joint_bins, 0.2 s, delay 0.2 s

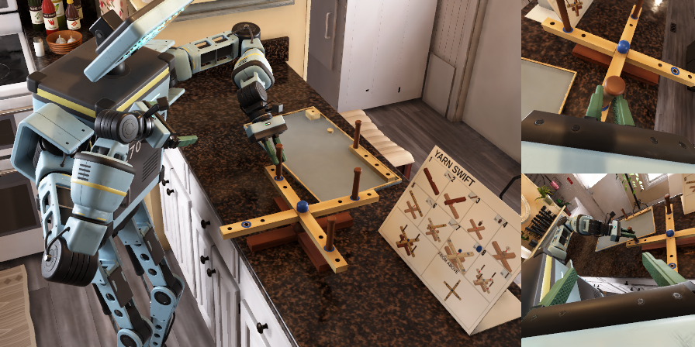R joints 74 50 -16 138 -69 71 34, 281 -115 410, 18 90 -40, 86 -35 -39, 110. L joints 108 66 -105 134 -127 46 48, 440 185 160, 60 -42 -69, -58 -81 -2, 17. Torso joints 509. Base. Camera 982 -1272 1209, -31 75 -58, 92 39 1

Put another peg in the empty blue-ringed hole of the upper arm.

128 128 128 128 128 128 128 255 125 128 128 128 125 127 129 0 128 128 128 128
